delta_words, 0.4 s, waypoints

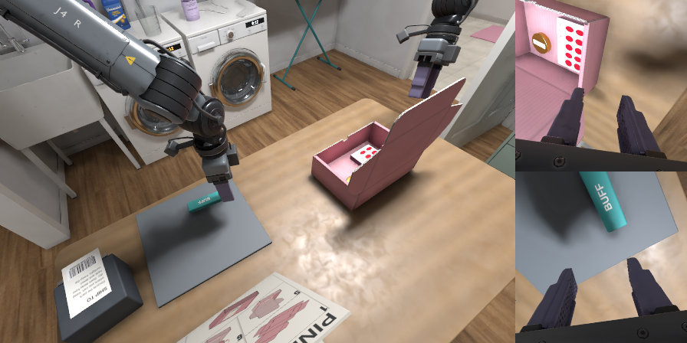R -119 467 358, 4 100 -2, -13 3 99, 59. L 393 397 574, -21 88 -43, 77 42 48, 40. Base. Camera 1418, -7 76 65, 100 9 0

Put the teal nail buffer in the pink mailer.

R left 75 down 12 away 6 tipaway 1 ccw 15 tipleft 2 L right 0 B500500500
